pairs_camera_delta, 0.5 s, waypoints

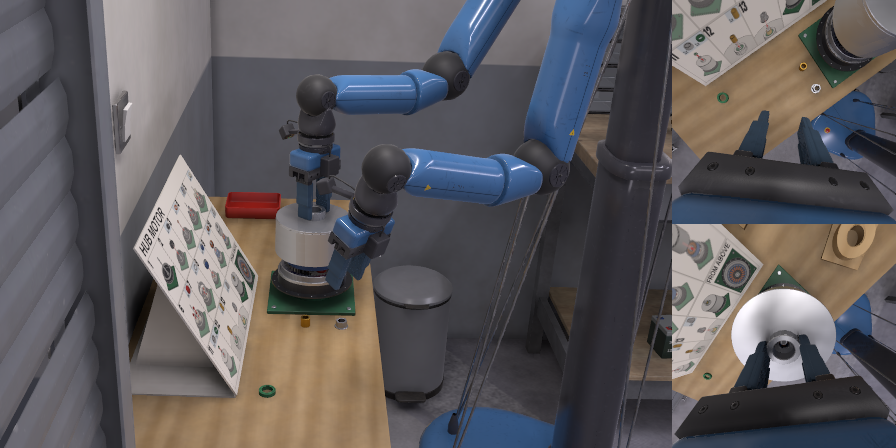R -42 -30 1666, -3 91 41, 63 -30 72, 42. L 15 84 1449, -27 75 60, 71 -26 65, 42. Base. Camera 838, 3 -91 -41

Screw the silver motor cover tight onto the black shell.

R: position x=+1 y=+3 z=+0 rotation rx=+0.0 ry=+0.0 rz=+0.1 grip=-9 | L: position x=+1 y=+0 z=+0 rotation rx=+0.0 ry=+0.0 rz=+0.1 | base forward=+0 left=+0 turn_left=+0.0
